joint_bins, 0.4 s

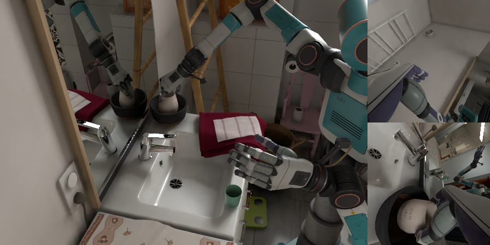R joints 32 108 -66 101 56 -15 17, 370 -641 120, 6 -42 -90, 99 14 0, 39, tips 16 5 122, 16 86 123, 7 32 70, -8 28 64, -17 31 56. L joints 31 16 -4 128 43 -41 71, 522 83 489, 35 -93 14, -82 -38 -43, 93, tips 15 10 122, 21 -103 119, 4 -105 123, -13 -106 119, -28 -101 98. Torso joints 473. Camera 887 495 989, -36 -69 -63, -87 49 -4

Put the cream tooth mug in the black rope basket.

145 113 103 120 90 130 156 66 128 128 128 128 128 128 128 128 128 128 128 128 128 128 128 128 128 128 128 128 128 128 255 128 128 128 128 128 128 128 128 128 128 128 128 128 128 128 128
